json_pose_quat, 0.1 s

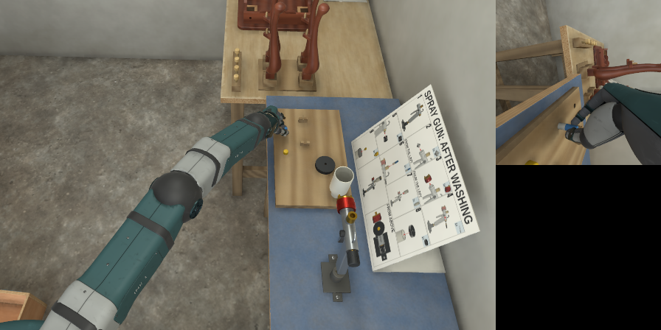R 833 -301 850, 21 -59 -78, 94 34 0, 0, tips 15 36 124, 16 58 126, 7 44 68. Base. Camera 38 -293 1831, 55 7 -83, 16 -99 2
{"arm": {"position": [0.833, -0.301, 0.850], "rotation": [0.271, 0.544, 0.771, -0.191], "gripper": 0.000, "thumb": [0.015, 0.036, 0.124], "index": [0.016, 0.058, 0.126], "middle": [0.007, 0.044, 0.068]}, "base": [0.000, 0.000, 0.000]}

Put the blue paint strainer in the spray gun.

{"arm": {"position": [0.827, -0.303, 0.872], "rotation": [0.270, 0.545, 0.770, -0.191], "thumb": [0.015, 0.041, 0.123], "index": [0.017, 0.054, 0.125]}}
